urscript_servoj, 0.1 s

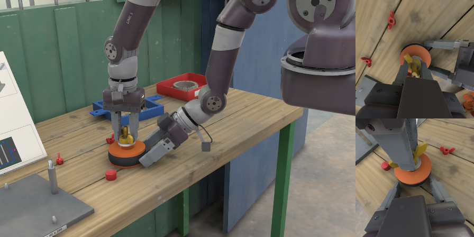R joints -36 54 66 46 2 -37 -1, 485 110 819, 64 43 -64, 56 -83 0, 78. L joints -7 53 34 60 0 32 -66, 527 136 872, 2 0 -100, -96 -30 -2, 33. Torso joints 812. Base. Camera -71 905 1312, 46 -80 -38, -87 -50 -1
servoj([-0.6233, 0.9505, 1.1457, 0.8074, 0.0379, -0.6402, -0.0146]) # right
rq_move(43) # right
servoj([-0.1163, 0.9256, 0.5854, 1.0556, -0.0067, 0.5565, -1.1483]) # left
rq_move(165) # left
set_torso([0.812])
set_base([0.000, 0.000, 0.0000])

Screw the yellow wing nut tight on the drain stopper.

servoj([-0.6220, 0.9434, 1.1479, 0.8121, 0.0368, -0.6389, -0.0142]) # right
rq_move(0) # right
servoj([-0.1182, 0.9206, 0.5907, 1.0602, -0.0096, 0.5442, -1.1440]) # left
rq_move(127) # left
set_base([0.000, 0.000, -0.0003])
